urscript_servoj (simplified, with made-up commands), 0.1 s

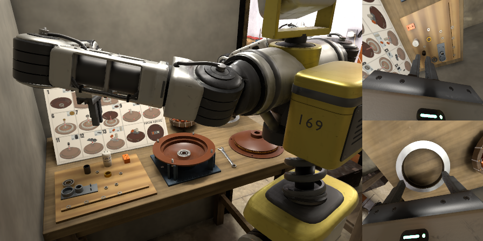R joints 97 41 -125 71 -73 63 -134, 532 -317 72, 1 0 -100, 38 92 0, 95. L joints 109 52 -114 92 -78 82 -99, 479 290 195, 0 0 -100, -70 71 0, 14. Torso joints 430. Base. Camera -274 535 542, 72 -54 -42, -61 -80 -1
right: servoj([1.7016, 0.7172, -2.1847, 1.2344, -1.2801, 1.1081, -2.3332])
right: rq_move(35)
left: servoj([1.9103, 0.9097, -1.9837, 1.6077, -1.3635, 1.4248, -1.7220])
left: rq_move(223)
set_torso([0.430])
set_base([0.000, 0.000, 0.0000])

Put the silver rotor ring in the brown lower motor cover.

right: servoj([1.6779, 0.7090, -2.1840, 1.2232, -1.2845, 1.0902, -2.3327])
left: servoj([1.9098, 0.9089, -1.9835, 1.6064, -1.3632, 1.4248, -1.7224])
set_base([0.000, 0.000, -0.0001])
